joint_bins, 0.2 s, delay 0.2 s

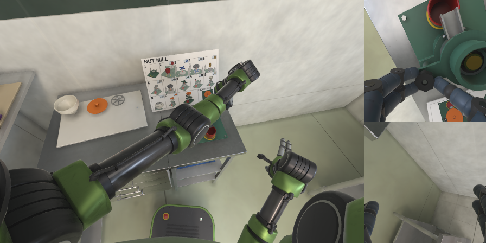R joints 29 -21 141 0 -109 0, 388 -392 107, 69 -38 -62, 55 -30 78, 126, tips 0 -75 146, 12 74 147, -12 74 147. L joints -39 61 32 -34 -108 -70, 631 -159 133, -1 -6 -100, 22 97 -6, 19, tips 0 19 144, 12 -17 146, -12 -15 146. Torso joints 685. Base. Camera 104 2 778, 54 4 -84, 7 -100 0

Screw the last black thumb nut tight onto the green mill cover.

128 128 128 128 128 128 255 128 128 128 128 128 128 128 128 128 126 106 171 120 154 56 6 128 128 128 128 128 128 128 129 128 128 128 128 128
